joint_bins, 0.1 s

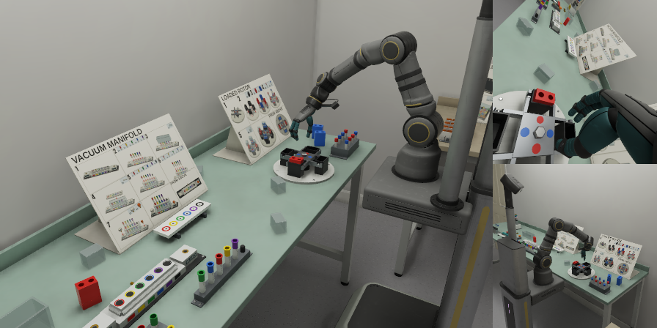R joints 5 19 -12 109 51 52 -103, 477 -8 938, -1 0 -100, 58 82 -1, 38, tips 13 14 105, 20 65 106, 5 64 105. Torso joints 530. Base. Camera -114 1340 1523, 48 -76 -43, -85 -52 -1

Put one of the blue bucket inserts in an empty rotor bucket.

129 127 123 130 132 114 144 121 128 128 128 128 128 128 128 128 128 128 128 128 128
